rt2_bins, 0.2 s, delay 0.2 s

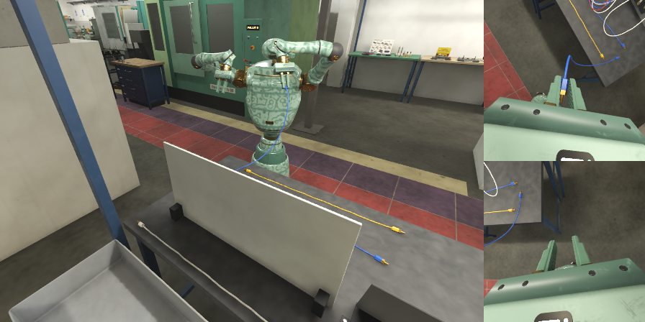R 400 -277 320, 52 -11 -84, -21 -98 0, 31. L 433 116 378, 45 22 -86, 43 -90 0, 15. Base. Camera 1774 223 701, -83 -22 -52, -25 97 -1

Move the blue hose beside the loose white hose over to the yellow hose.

0 128 128 128 128 128 128 184 128 128 128 128 128 128 255 146 150 124
